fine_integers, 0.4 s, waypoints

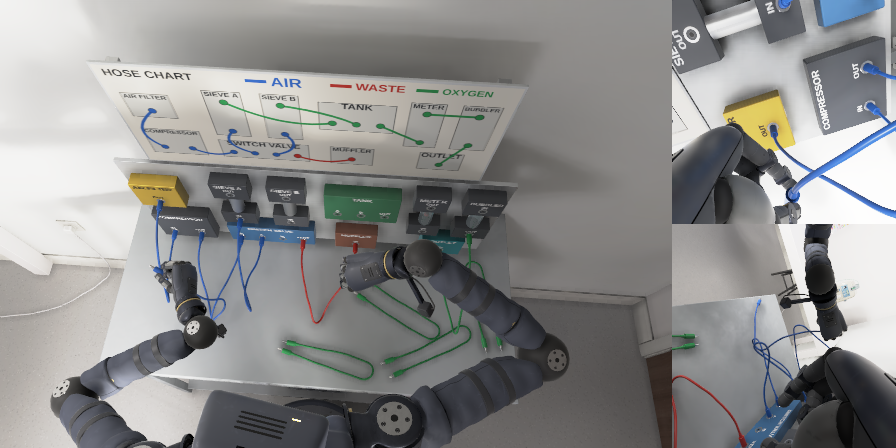R 406 -224 370, 41 7 -91, -17 99 0, 18, tips 15 23 124, 15 70 126, 7 43 74, -10 40 66, -22 40 59. L 532 236 278, 49 80 -35, -87 48 -12, 1, tips 13 -35 124, 20 -57 127, 7 -45 63, -10 -43 56, -22 -42 51. Base. Camera 54 -120 1442, 41 -7 -91, -18 -98 -1
40627,-22425,37043,-2335,27010,519,1839,1491,2331,12425,1507,7029,12564,653,4312,7352,-974,4038,6620,-2174,3960,5920,53183,23595,27781,-10708,16606,5944,81,1343,-3536,12419,1956,-5737,12665,667,-4496,6279,-1003,-4310,5565,-2196,-4209,5070,0,0,0

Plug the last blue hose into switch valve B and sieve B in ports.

40569,-22401,37039,-2335,27010,524,1844,1482,2342,12425,1505,7076,12515,649,4323,7374,-973,4038,6628,-2155,3962,5883,57249,20337,39703,-9059,16123,3777,0,1949,-6657,10996,2233,-2401,10930,665,-4500,6274,-1021,-4358,5547,-2136,-4131,5097,-2,0,5
